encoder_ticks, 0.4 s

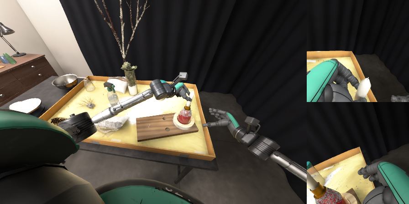R joints 26 64 -55 112 11 -13 119, 489 -133 157, 25 83 -49, 96 -27 3, 96, tips 15 -13 123, 21 105 124, 4 106 125, -13 107 122, -28 105 102. L joints 36 32 -46 110 29 -52 83, 522 -14 234, 16 -73 -66, -98 -17 -4, 7, tips 15 -32 124, 15 -62 125, 7 -45 63, -10 -43 56, -22 -42 51. Torso joints 433. Base. Head 20 44. Camera 78 28 592, 67 25 -70, 34 -94 0
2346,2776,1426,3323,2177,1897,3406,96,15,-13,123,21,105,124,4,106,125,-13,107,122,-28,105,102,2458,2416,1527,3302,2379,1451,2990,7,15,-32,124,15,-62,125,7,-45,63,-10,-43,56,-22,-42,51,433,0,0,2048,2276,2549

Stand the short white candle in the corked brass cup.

2346,2776,1426,3323,2177,1897,3406,96,16,-12,124,21,106,124,4,106,125,-13,107,122,-28,105,102,2452,2422,1515,3296,2370,1471,2998,0,16,-49,118,18,-43,118,7,-45,63,-10,-43,55,-21,-41,51,434,0,0,2048,2275,2549
